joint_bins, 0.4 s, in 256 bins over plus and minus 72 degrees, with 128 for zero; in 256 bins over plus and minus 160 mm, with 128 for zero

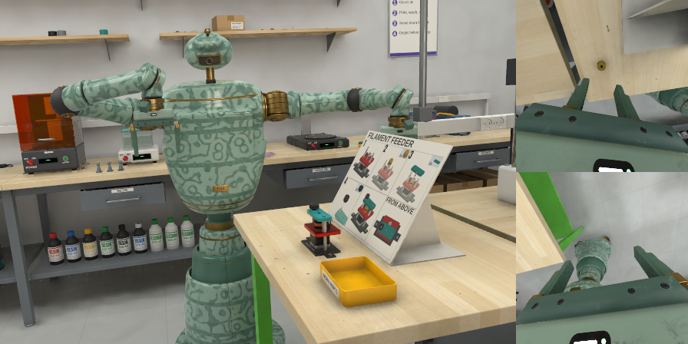R joints 114 50 -86 120 -115 122 -150, 399 -199 1102, 0 0 -100, 0 -100 0, 110. L joints 115 87 -106 88 128 -111 17, 405 569 998, -1 -1 -100, -36 -93 1, 46. Torso joints 315. Base. Camera 1707 -132 1262, -97 17 -19, 18 98 -6

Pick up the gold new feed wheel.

128 128 128 128 128 128 128 255 123 128 126 127 124 137 117 107 128 128 128 128
